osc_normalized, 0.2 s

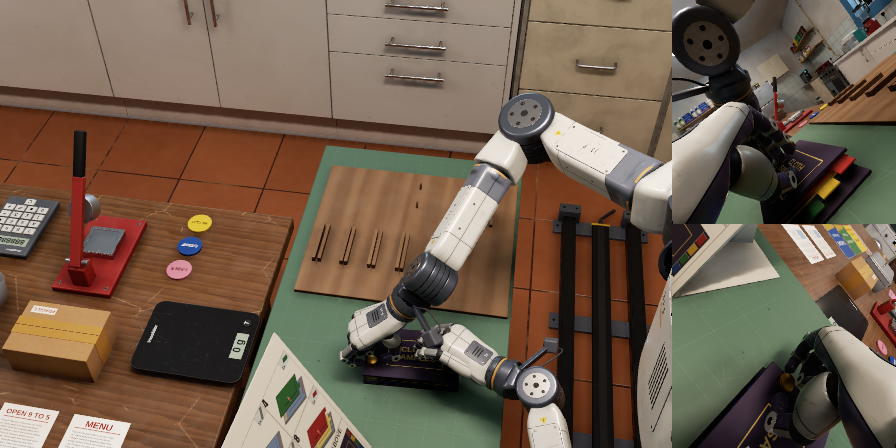R 551 -146 25, 0 -1 -100, 94 35 -1, 14, tips 18 26 106, 17 67 107, 7 44 73, -10 41 64, -21 39 57. L 444 -180 49, 63 -30 -71, -64 31 -70, 14, tips 15 -33 124, 21 -62 126, 4 -62 125, -12 -63 122, -28 -65 109. Base. Camera 378 761 1304, 17 -69 -71, -98 -20 -4

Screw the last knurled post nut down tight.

[0.002, 0.001, 0.000, 0.001, 0.004, 0.377, 0.70, 0.000, 0.000, 0.000, 0.000, 0.000, 0.000, 0.000, 0.000, 0.000, 0.000, 0.001, 0.007, -0.002, 0.000, 0.006, 0.000, 0.000, 0.000, 0.000, 0.000, 0.000, 0.14, 0.000, 0.000, 0.000, 0.000, 0.000, 0.000, 0.000, 0.000, 0.000, 0.000, 0.000, 0.000, 0.000, 0.000, 0.000, 0.000, 0.000, 0.000]
